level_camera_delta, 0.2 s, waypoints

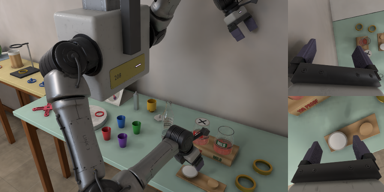R 180 659 669, 36 88 30, 64 0 -77, 80. L 444 241 1003, 57 75 -35, -73 26 -64, 94. Base. Camera 749, 0 48 88, 100 1 0

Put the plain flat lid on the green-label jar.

R501500501500500500500 L500500501500500500500 B500500500
